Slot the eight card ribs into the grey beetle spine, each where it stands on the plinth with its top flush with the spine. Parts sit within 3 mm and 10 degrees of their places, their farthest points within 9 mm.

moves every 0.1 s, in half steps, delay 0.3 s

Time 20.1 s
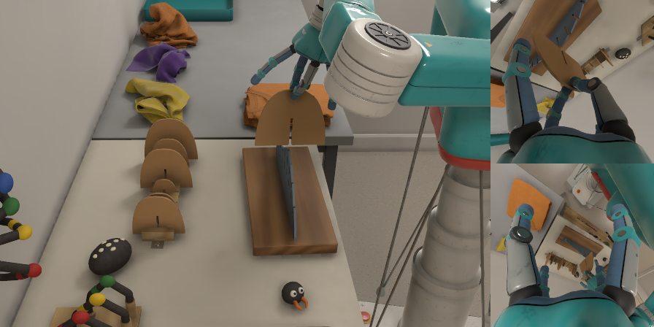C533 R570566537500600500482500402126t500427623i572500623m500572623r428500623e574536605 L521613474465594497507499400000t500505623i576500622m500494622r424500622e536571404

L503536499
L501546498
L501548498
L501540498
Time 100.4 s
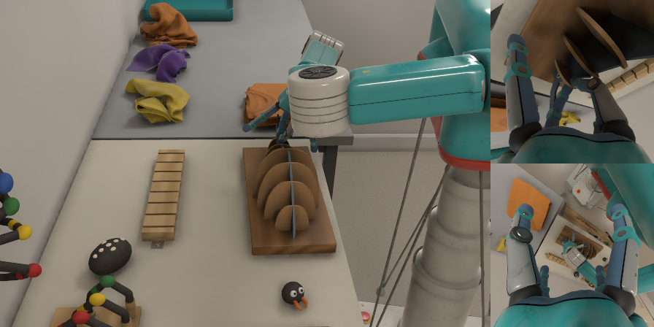C533 R570566537500600500482500402126t500427623i572500623m500572623r428500623e574536605 L518656509465594499505501400000t500505622i582500619m500494623r420500621e527598437

L501488498t500501500m500499500r501500500
L502482501498500499500t500502500m500498500r501500501
L504480502t500503500m500497500r503500502
L504482500t500503499m500497499r501500501
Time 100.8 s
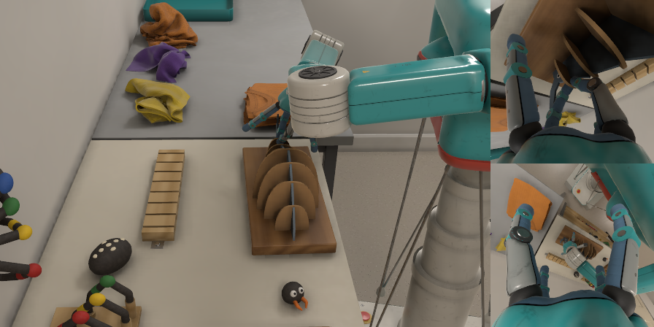C533 R570566537500600500482500402126t500427623i572500623m500572623r428500623e574536605 L518656508465594499506501400000t500506623i582500619m500493623r419500620e527597437

L503488499t500505500i507500495m500496500r492500495
Lt500504500i511500492r489500493
Lr491500494
Li508500493m500498500r490500493
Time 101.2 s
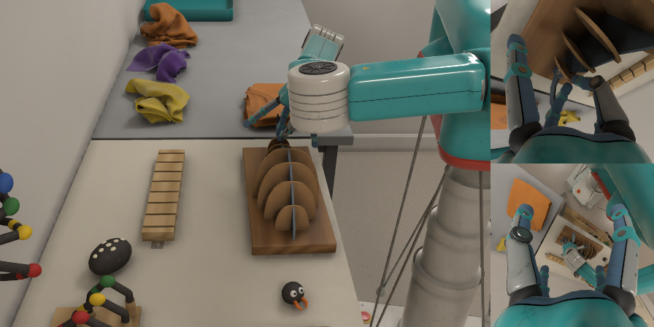C533 R570566537500600500482500402126t500427623i572500623m500572623r428500623e574536605 L519653508466594498506500400006t500509623i582500619m500490623r421500621e526596437

Lt500496500i506500495m500504500r491500492
L506498501m500505500
L512498502t500495500
L513498500t500495500m500505500
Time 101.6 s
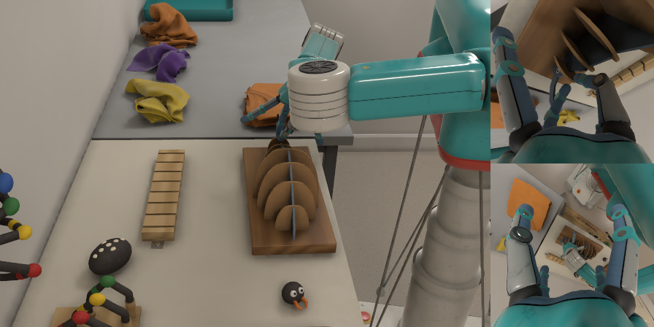C533 R570566537500600500482500402126t500427623i572500623m500572623r428500623e574536605 L518652508466594498506500400012t500513623i592500612m500488623r410500614e526596437

L509500500t500496500m500505500
L504504500t500496500m500505500
L503510499t500498499m500504498
L501516498t500494497i497500502m500510494r498500498
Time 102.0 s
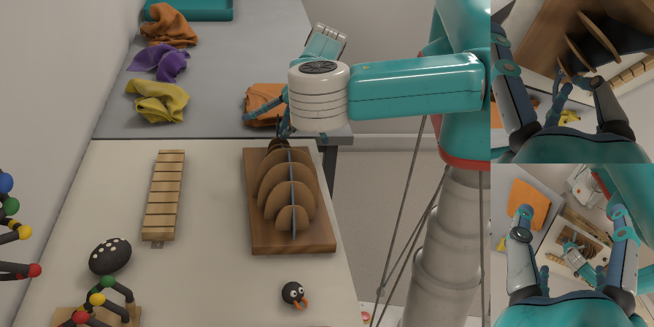C533 R570566537500600500482500402126t500427623i572500623m500572623r428500623e574536605 L520652509466594498505500400001t500507623i596500609m500493623r408500612e526596438

L501522498i495500504r499500499
L501522498i495500504r501500500
L501522498498500499500i496500503
L500520500i496500503
